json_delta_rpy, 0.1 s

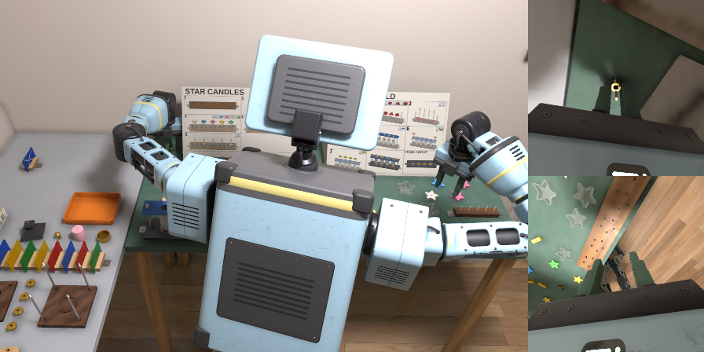R 350 -375 251, 0 0 -100, -51 -86 0, 44. L 535 583 15, 0 0 -100, 40 -92 0, 15. Base. Camera -695 -134 1164, 70 20 -68, 28 -96 1

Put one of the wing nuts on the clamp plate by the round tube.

{"left": {"position": {"x": -0.5, "y": -0.2, "z": 5.4}, "grip": 0.00}}
